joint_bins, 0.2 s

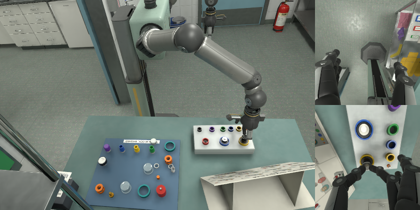R joints -47 136 4 85 -38 34 30, 533 -533 111, 0 1 -100, -8 100 1, 6, tips 0 -13 144, 23 78 145, 0 11 146, -23 77 145. L joints 130 39 -109 135 -73 26 -86, 380 155 236, 0 0 -100, 0 -100 0, 126, tips 0 76 145, 23 -74 147, 0 -74 147, -23 -74 147. Torso joints 768. Base. Camera 312 -1157 945, -19 68 -71, 98 14 -12

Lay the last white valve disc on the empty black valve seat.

126 125 129 122 130 137 125 0 128 128 128 128 128 128 128 128 128 128 128 128 128 128 128 128 128 128 128 255 128 128 128 128 128 128 128 128 128 128 128 128 128 128 128 128
